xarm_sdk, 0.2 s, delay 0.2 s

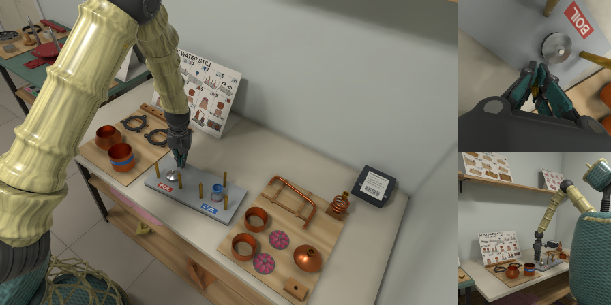R 641 -219 65, 0 1 -100, -41 91 1, 4. Base. Camera 30 -694 913, 63 28 -72, 46 -89 5
arm.set_servo_cartesian([641.5, -219.2, 65.2, 179.6, 0.1, -155.8])
arm.set_gripper_position(34)
base.move(0.0, 0.0, 0.0)

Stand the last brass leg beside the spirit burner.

arm.set_servo_cartesian([641.6, -219.5, 64.0, 179.7, 0.1, -155.8])
arm.set_gripper_position(140)
